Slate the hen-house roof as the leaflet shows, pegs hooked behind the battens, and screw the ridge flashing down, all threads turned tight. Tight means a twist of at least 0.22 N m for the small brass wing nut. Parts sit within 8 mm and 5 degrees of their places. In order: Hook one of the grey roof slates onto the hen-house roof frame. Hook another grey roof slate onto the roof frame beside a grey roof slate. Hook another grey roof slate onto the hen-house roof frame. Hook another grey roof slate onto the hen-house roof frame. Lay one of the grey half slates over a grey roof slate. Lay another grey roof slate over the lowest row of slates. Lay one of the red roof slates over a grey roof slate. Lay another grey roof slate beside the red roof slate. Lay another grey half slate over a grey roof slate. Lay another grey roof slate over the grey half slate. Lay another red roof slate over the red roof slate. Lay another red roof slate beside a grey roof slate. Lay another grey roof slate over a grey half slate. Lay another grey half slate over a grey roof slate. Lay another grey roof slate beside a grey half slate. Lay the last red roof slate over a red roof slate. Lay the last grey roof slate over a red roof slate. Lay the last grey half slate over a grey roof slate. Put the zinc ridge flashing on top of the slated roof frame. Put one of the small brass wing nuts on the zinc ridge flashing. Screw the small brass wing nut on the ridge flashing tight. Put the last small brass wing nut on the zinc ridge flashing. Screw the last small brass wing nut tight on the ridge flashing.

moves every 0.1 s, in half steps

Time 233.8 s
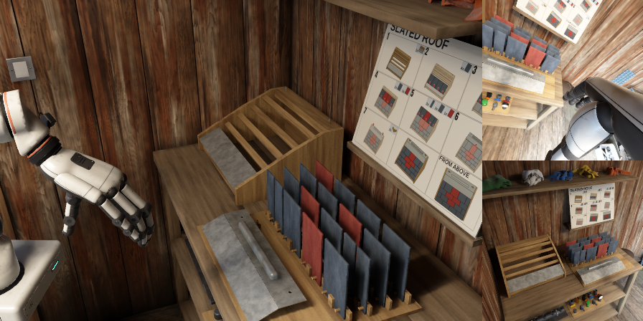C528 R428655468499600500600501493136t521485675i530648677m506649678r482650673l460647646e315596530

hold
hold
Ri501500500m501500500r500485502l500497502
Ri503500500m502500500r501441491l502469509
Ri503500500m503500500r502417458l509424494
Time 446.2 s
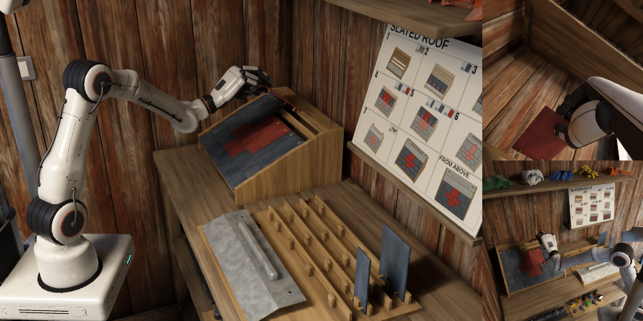C528 R515652668588529537527404511001t521554676i534576678m509576678r486560580l469559572e402606562

R476514593504504485500
R478524589506506485500
R488536565506506487500
R505544532505504491500
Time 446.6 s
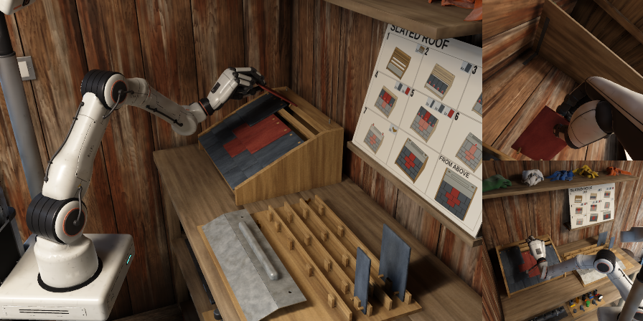C528 R512658685592521533519402507001t521554676i534576678m509576678r486560580l469560572e407619579

R513534506503502495500
R508514497
hold
hold
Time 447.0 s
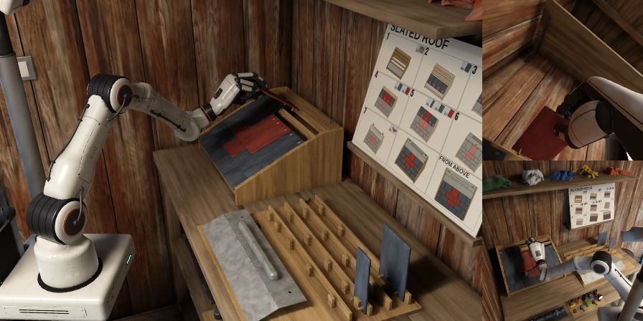C528 R513662686592519533518402506001t521554676i534576678m509576678r486560580l469560572e409623583

hold
R508514501
R517528505
R517530503
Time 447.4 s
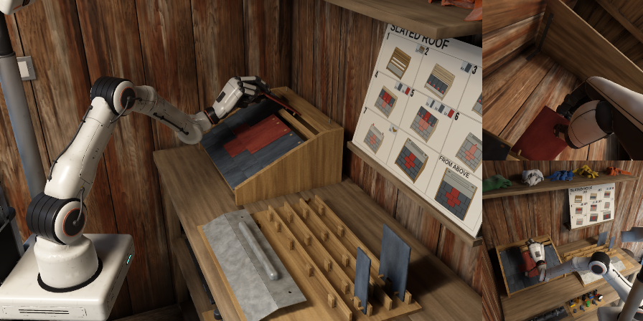C528 R516666687592520533519402507001t521554676i534576678m509577678r486560580l469560572e410625585

R506520501
R500514498m499487493r499501499
R496512499502496498500
R498514498500494498500
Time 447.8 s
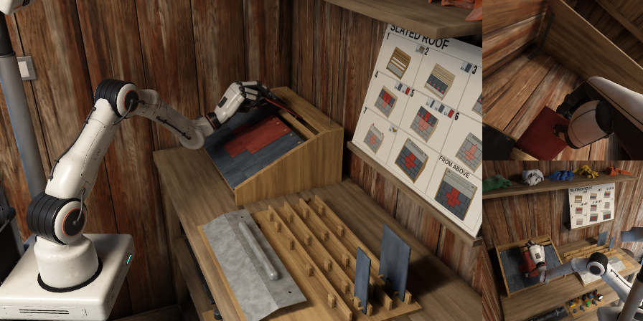C528 R516670687592519534518402507001t521554676i534576678m509576678r485561579l469560572e412628586

R496518499500494500500
R487522496499494504500
R478526491497496507500
R474532488497498509500
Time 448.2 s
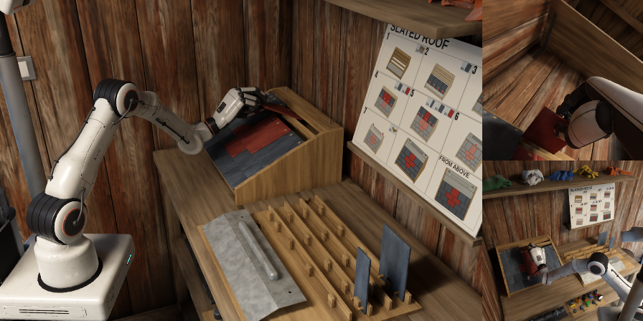C528 R514676686590523537521403509000t521554676i534575677m509575677r485561579l469560572e412627586

R472544490496500511500
R479546493494502513500t503527490m499490495
R483542495496504513500
R491524495497502509500
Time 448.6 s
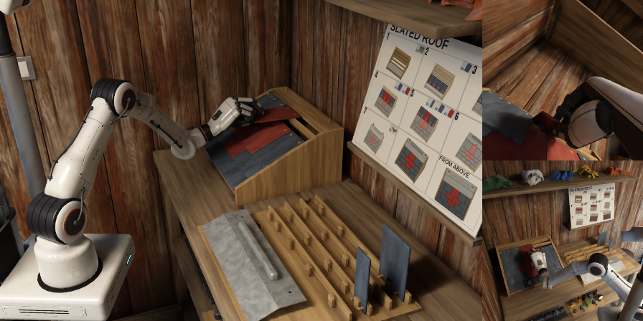C528 R509686685588531535529405511001t521552677i533574677m508574676r485561579l469560572e410627587

R495508497i498492497
hold
Rm500492497
R500502498498502502500t503522492i499494498m500494498
R502510500495504509500t501507498i500498499m500498499
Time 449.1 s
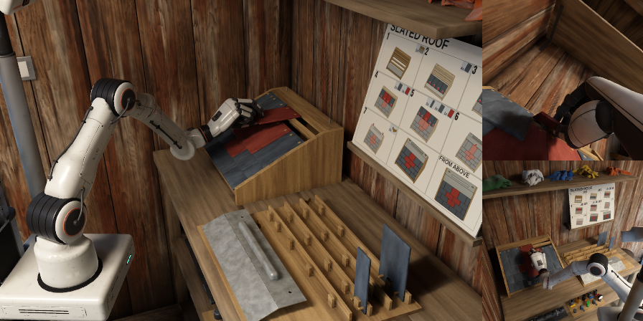C528 R509687685588532535530405512001t521551677i533574677m508574676r485561579l469560572e410627587

R505518503494506515500t500499500i500501500m499500500
R504524501496506515500m500501500
R502528498497504509500t500501499i500502500m500502500
R493522495499502504500t500503499i500503500m500502500
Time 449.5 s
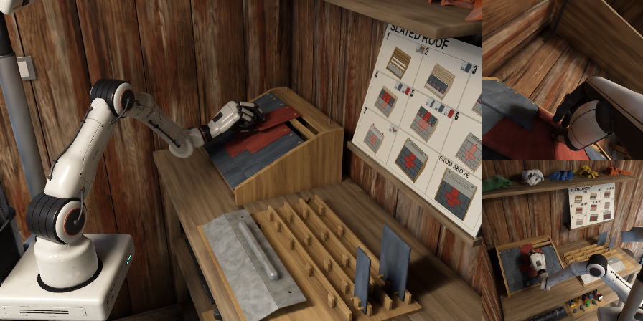C528 R510692685587539530537408513010t521545678i534576677m508578676r485561579l469560572e409628588

R482520491t500500499i500507500m500505500r500499502l500499502
R474520488t500498499i500508500m500506500r501496504l500500504
R468518487i500507500m501505500r500498508l500498505
R457502485t500494501i500506501m501504501r500499506l501497508
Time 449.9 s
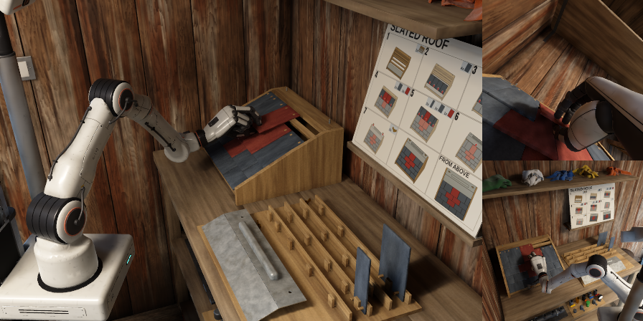C528 R505696683586540530538408513014t521551675i534586677m508586677r486557584l468559576e407627589

R456486477498500502500t500493502i500501501m501501501r500500504
R487474456495500509500t500497501r500500503l501500504
R524472433494500515500t500501500i500498500r500500503l501500502
R548472419494502515500i500499500r500500503l501500502
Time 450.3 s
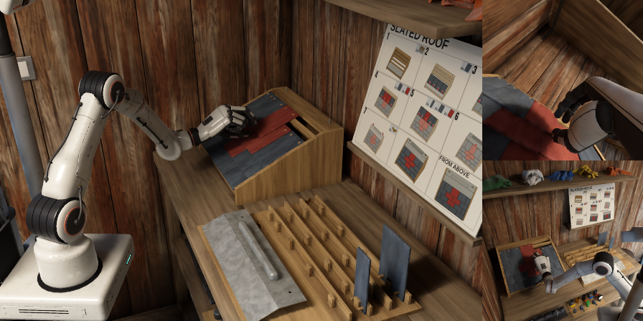C528 R502693674584546529543411515021t521545677i534587678m509587678r486558590l469557582e404618581

R555474412496504513500t500502500r500500503
R554474410496504513500r500500503l501499501
R554474408496504513500
R552476409496504511500
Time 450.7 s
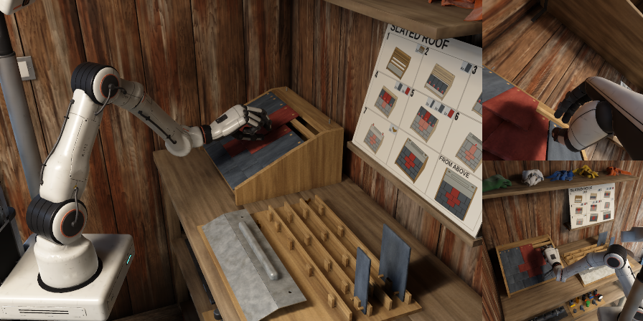C528 R514688655579555525552417517019t521547677i534586678m509587678r486557593l470555584e405609566

R552476409496504511500r500500501
R552476407496504513500
R550476407496504513500
R550478407494504513500
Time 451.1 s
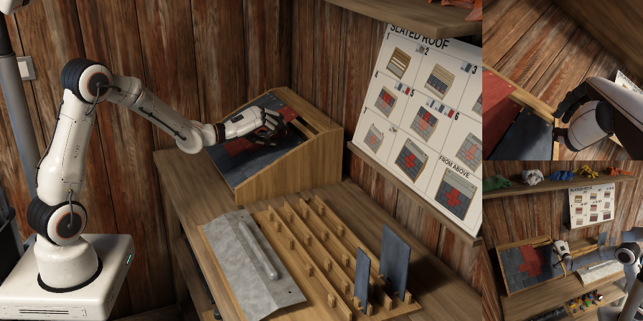C528 R525684634574563522560423518019t521547677i534586678m509587678r486557594l470555584e404603553

R550478407494506513500
R548480407494506513500
R550482405494506515500
R550484407494506515500
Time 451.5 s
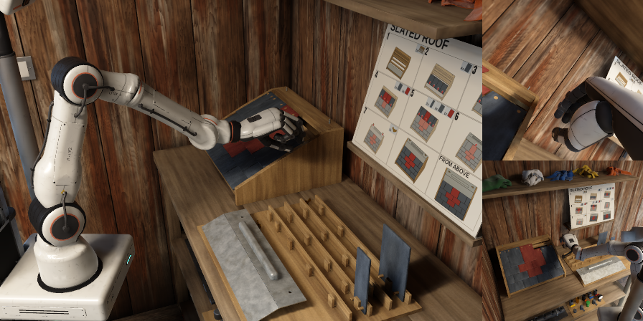C528 R536681614567572516569431520019t521547677i534586678m509587678r486557594l470555584e401600543

R548486407494506513500
R548486405494506513500
R545488404494506515500
R545488402494506515500
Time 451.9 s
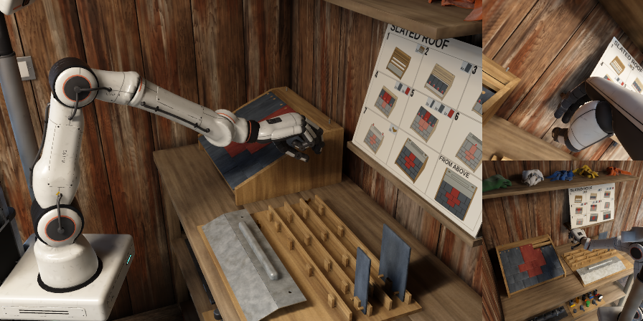C528 R547680593559580510578441520019t521547677i534586678m509587678r486557594l470555584e401599537

R543490404494506513500
R543490402494504513500
R541490400494502515500
R540492398496502515500
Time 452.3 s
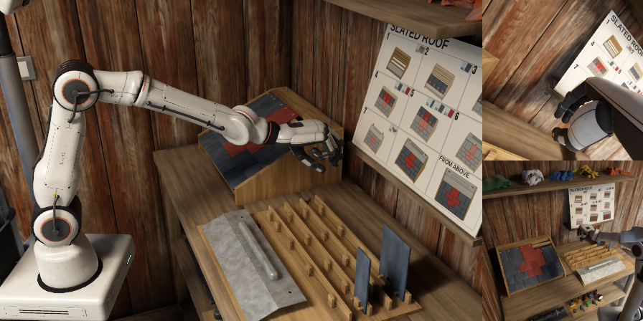C528 R556678571549587506585451520019t521547677i534586678m509587678r486557594l470555584e405599533

R538494399496502513500
R538494397496502511500
R536494399498500511500
R536494399499498508500
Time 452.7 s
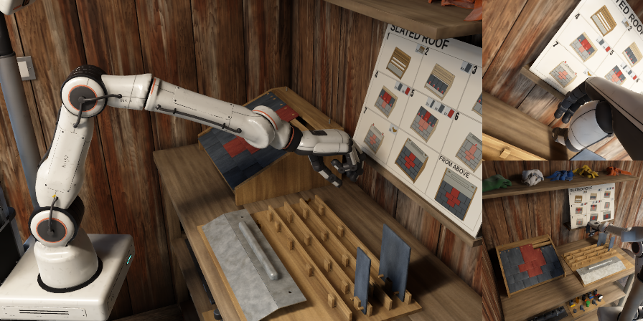C528 R565678549539592504590461521019t521547677i534586678m509587678r486557594l470555584e412602529

R539494401499498506500
R539494401499498504500
R539496401501498504500
R539500401500496502500
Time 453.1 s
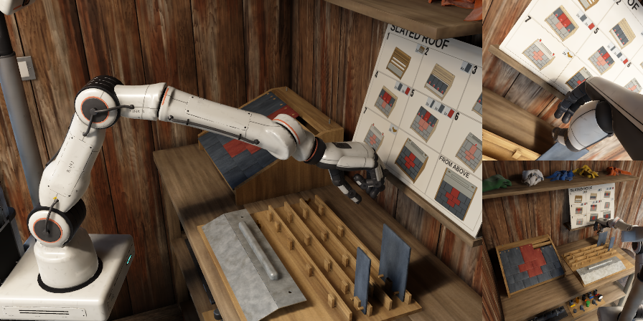C528 R573677527534594505591466523019t521547677i534586678m509587678r486557594l470555584e422607522

R539504401500496500500
R539512401502494500500
R536520409504490499500
R530532447504490499500
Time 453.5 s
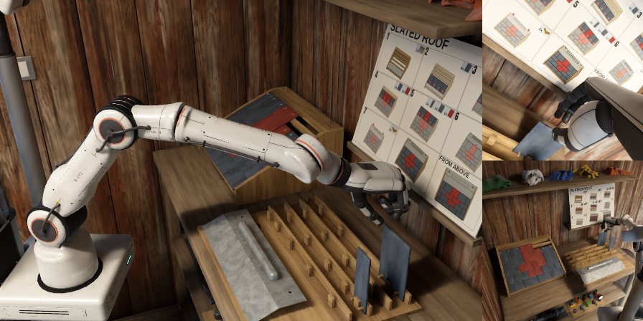C528 R582680506532594508590467528019t521547677i534586678m509587678r486557594l470555584e434616512

R521538482504494499500
R509526503
R500506502500500498500
hold
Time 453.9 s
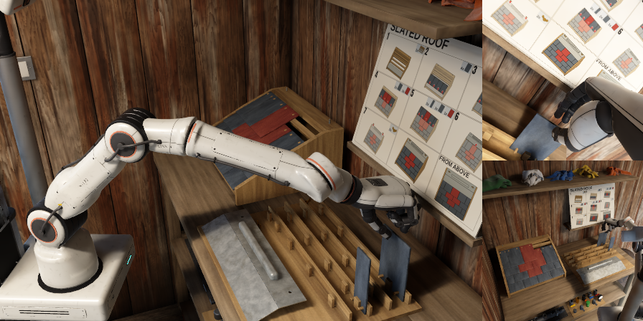C528 R585686504532594511589466530019t521547677i534586678m509587678r486557594l470555584e438621509

R498498500500500500500
hold
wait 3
R496498503
hold
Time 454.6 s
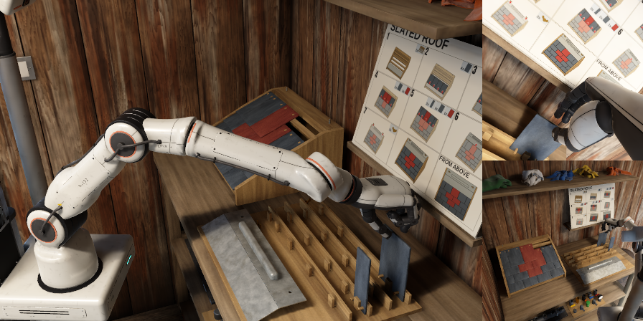C528 R585686504532594511589466530019t521547677i534586678m509587678r486557594l470555584e438621510

hold
R498498500
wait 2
R504516501
R511534502
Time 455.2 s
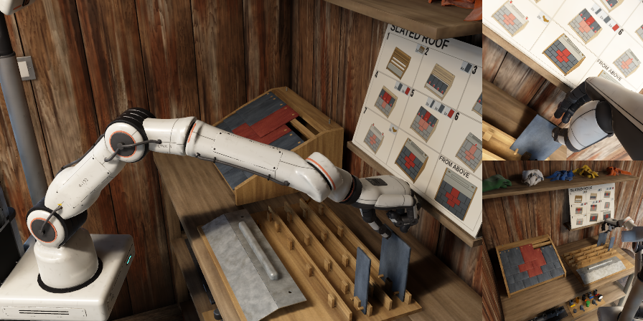C528 R585687505532594511589466530019t521547677i534586678m509587678r486557594l470555584e438621510

R511546502
R504542501
R498526500
hold
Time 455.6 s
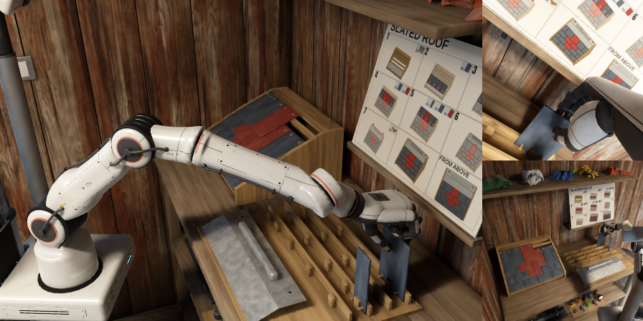C528 R587697505532594511589466531019t521547677i534586678m509587678r486557594l470555584e441624509

hold
hold
Rt500503500i500496500m500497500
Rt500505500i500494500m500495500
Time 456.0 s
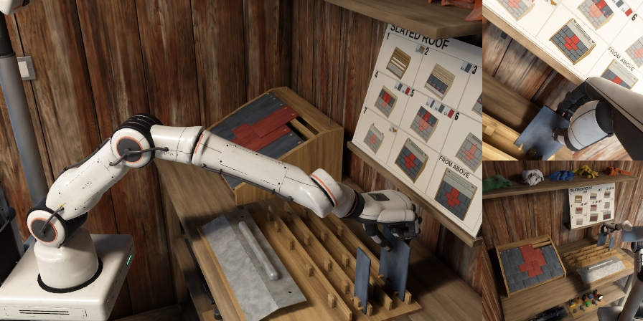C528 R587696505532594511589466530015t521548677i534584678m509585678r486557594l470555584e441624509

R498498500t500505500i500494500m500495500
Rt500505500i500494500m500495500
Rt500505500i500494500m500495500
Rt500505500i500493500m500495500
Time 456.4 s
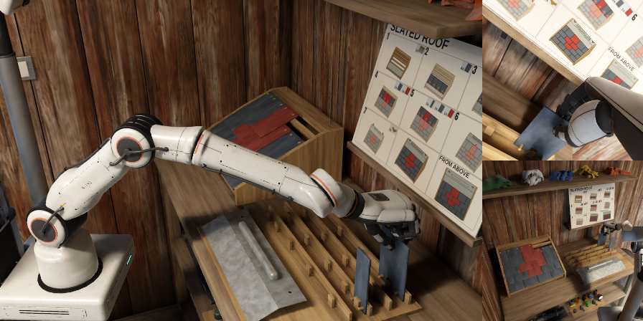C528 R587696505532594511589466530004t522553677i534578679m509579678r486557594l470555584e441624509

Rt500500499i500499499m500498500
Rt501511496i498494497m499496497r500500498l500500499
Rt502522492i497490495m499492495r500500496l500500497
Rt503529489i496486495m499488494r500500496l501501496
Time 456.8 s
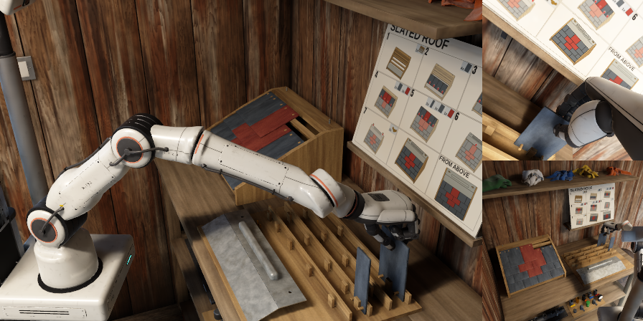C528 R587696505532594511589466530001t521554676i534577678m509578677r486557591l470555582e441624509

R498492500r500500496l501501496
R498466500i497486494r500500496l501501496
R496434501r500501496
R482408499499504496500r500501496l500501497
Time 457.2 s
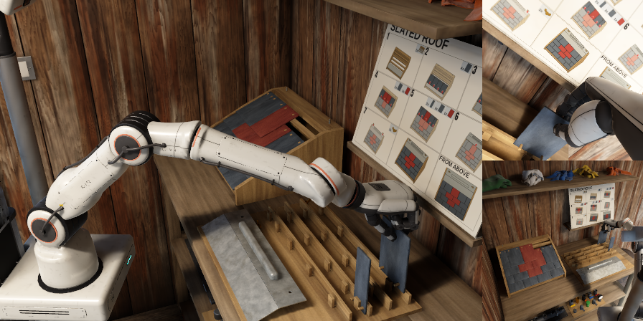C528 R587687505532594511589466530001t521555676i534576678m510577678r486558586l470557578e440623509

R464406504497510494500i497486495r500501496l500501497
R457418533495512493500
R456440566497512492500i497488495r499501496l500501497
R455456586497510492500
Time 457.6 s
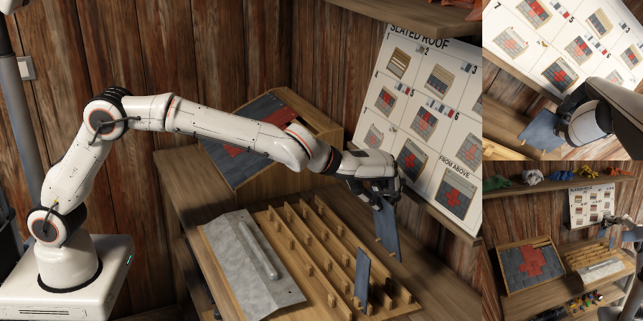C528 R578672514539592505589461523000t521554676i534575678m510577677r486558582l469558574e426610516

R452464591497508492500
R450468593499506492500r500502498l500501499
R450472591501506492500
R448474591500504490500
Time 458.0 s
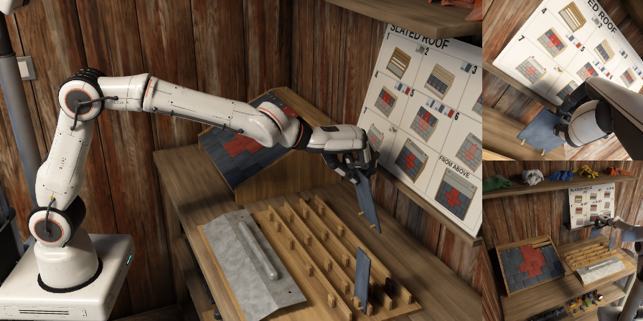C528 R568665535546589502587455518000t521554676i534575678m510577677r486560580l469559572e411602525

R446474590502504488500
R446472590502502486500
R447474584502502488500
R451480573502500488500
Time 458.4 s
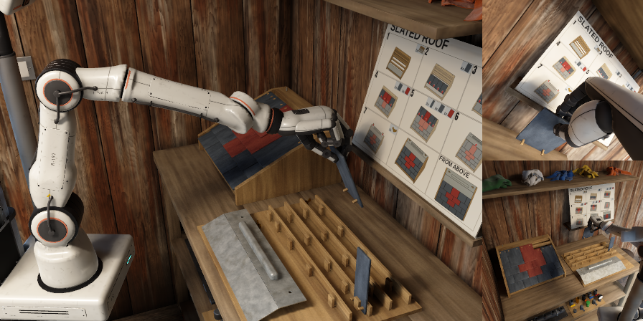C528 R557660554555583502582445515000t521554676i534575678m510577677r486560579l469559572e398597529

R459482559502500489500
R463482557504498489500
R458480567504498487500
R451476583503498483500
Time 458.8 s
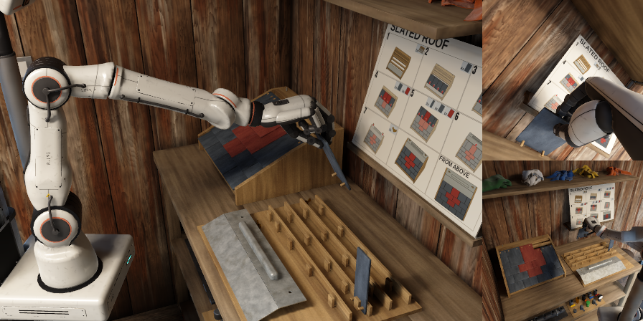C528 R549656569563577503576437514000t521554676i534575678m510577678r486560579l469559572e390596530

R446474590505496483500
R446476590507494483500
R450478589507492481500
R450480591507492481500
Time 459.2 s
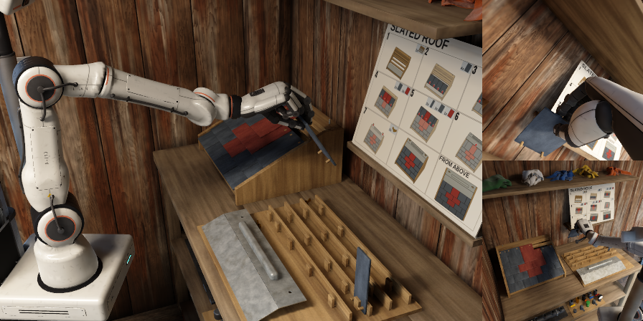C528 R538651589574567509566426514001t521554676i534575678m510577678r486560579l469559572e384595530

R454482592507492481500
R456486594507492481500
R462492593507490483500
R465498597509490482500
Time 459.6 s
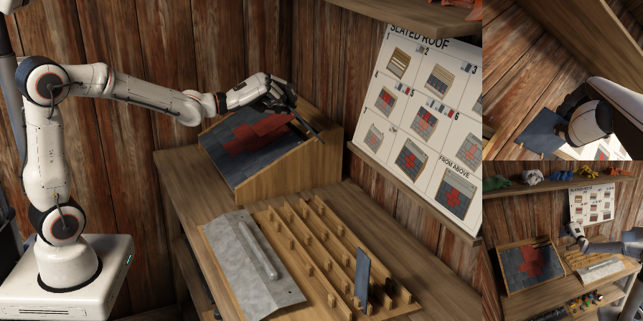C528 R530648611582555517554417514001t521554676i534576678m510577678r486560579l469559572e386596532

R467500598509490480500
R471504598507492481500
R473506598507492481500
R475510599507490481500
